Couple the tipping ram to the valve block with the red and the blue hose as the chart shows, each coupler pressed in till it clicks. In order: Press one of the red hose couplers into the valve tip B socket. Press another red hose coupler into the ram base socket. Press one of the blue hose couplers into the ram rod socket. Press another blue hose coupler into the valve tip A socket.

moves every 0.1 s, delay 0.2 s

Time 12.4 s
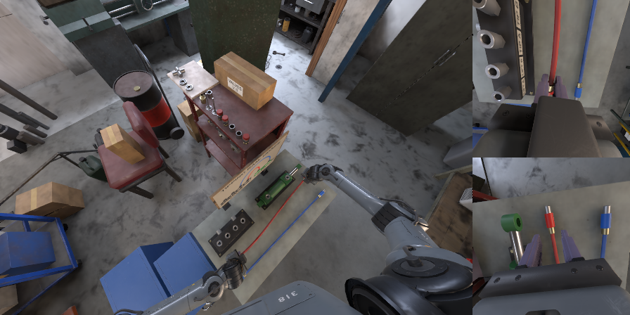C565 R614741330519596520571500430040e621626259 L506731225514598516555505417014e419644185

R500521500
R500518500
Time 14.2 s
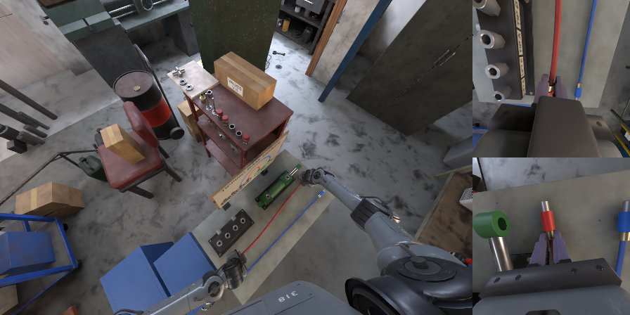C565 R613754330520596520571500430014e610632263 L506731225514598516555505417014e419644185

R499472500499507511500 L502486502506506494500
R497469499499508513500 L501484502506506493500
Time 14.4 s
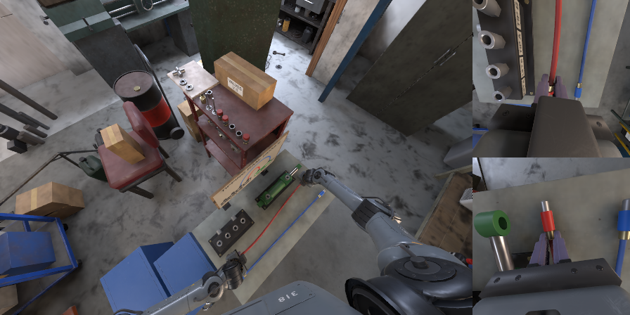C565 R613751329517597519570502428014e615630261 L506730225516597517554506416014e417643186

R498470497499509514500 L500484502506506492500
R497472498499510515500 L501486502507506492500
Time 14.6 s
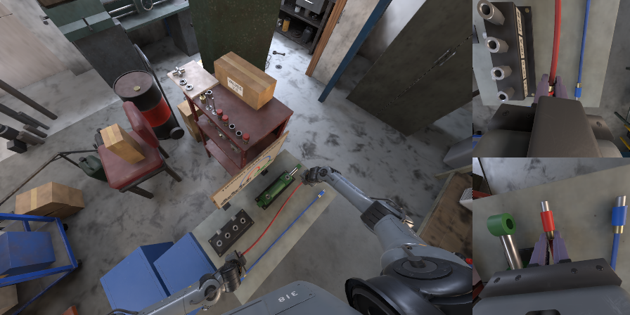C565 R613744329509598518565508424014e621627259 L506726225522595521550508414014e413641187

R497474498499510516500 L500488503507506491500
R497477498499510516500 L500488504506505491500
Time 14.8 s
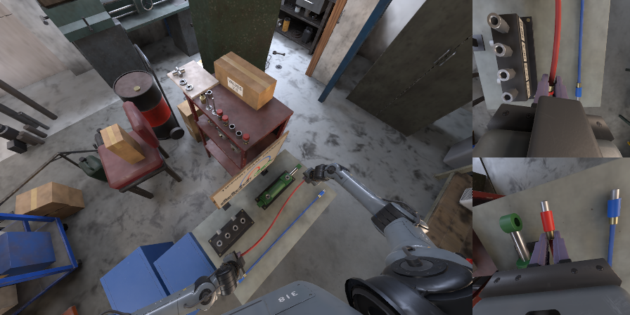C565 R612738328500599517558514420014e625624256 L506723225529593524546509412014e409639186

R496478498499510515500 L500488503506505491500
R496479497499510515500e508496490 L500489504506505490500
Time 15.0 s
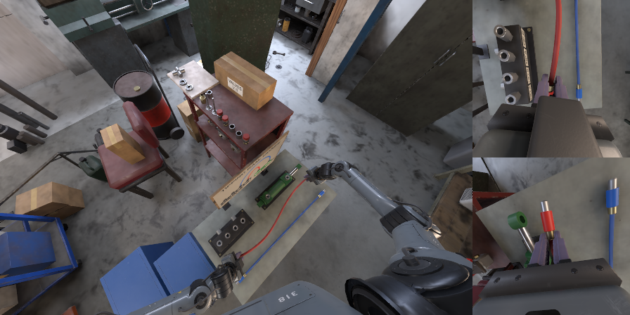C565 R611732328489598517550520415014e628622254 L506720226536589528543510410014e406636186

R494480498499510516500 L499490506506503490500
R492482497499510516500 L499490507506501491500
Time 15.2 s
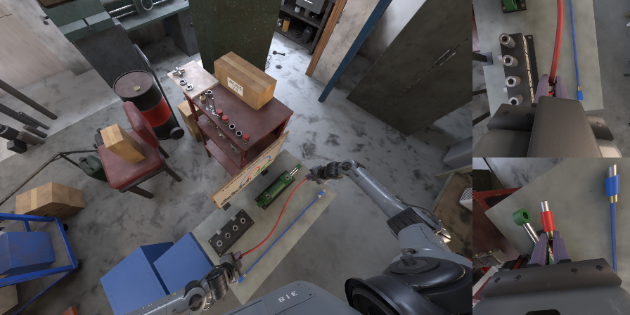C565 R610728328479596517540524412014e630621252 L506718227543585530540511409014e402634186

R490483498499510515500 L500491508505499491500
R487484498499510515500 L500492509505498490500
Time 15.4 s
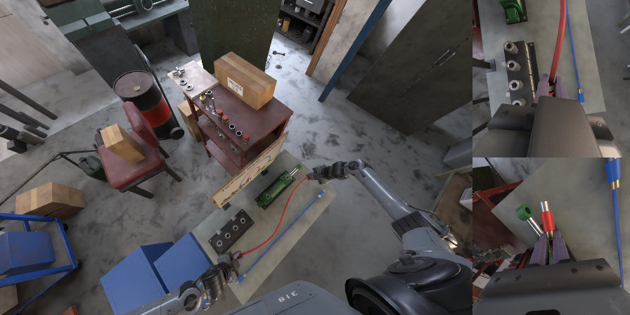C565 R609723327469593519530528409014e631620250 L506716228550580533540513409014e400632185

R485485498499510515500 L498493510505497490500
R484486497499510515500 L498492511505496490500
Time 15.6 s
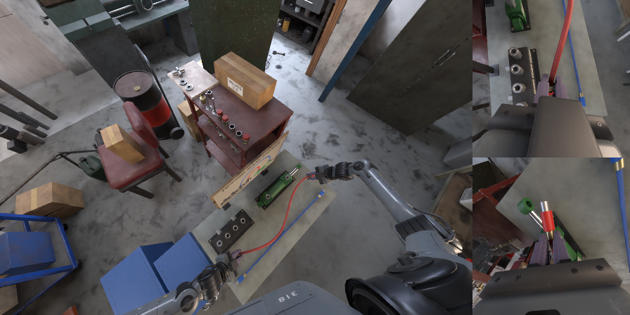C565 R607720326460589521519530407014e632620248 L506714230555575536542513410014e399631184

R483487496499509515500 L498493512505495490500
R482488496499509515500 L499494513505495490500
